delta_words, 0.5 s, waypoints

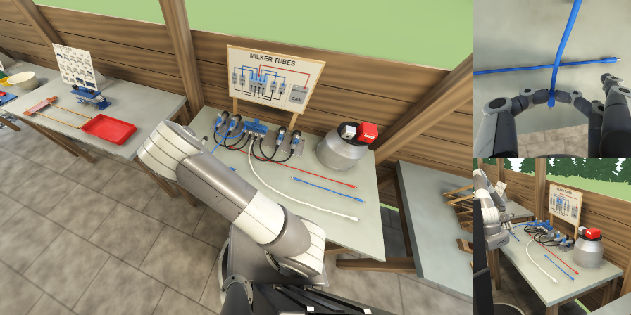R -184 805 502, 17 98 12, 86 -9 -49, 6, tips 0 -16 157, 30 98 175, 0 13 159, -30 95 176. Base. Head 2 56. Camera 863, 0 83 56, 100 0 0

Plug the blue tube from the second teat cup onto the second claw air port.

R right 80 up 63 away 23 tipnear 9 ccw 40 tipleft 3 close 6t500516491i500499500m500473483r500500500 E500500
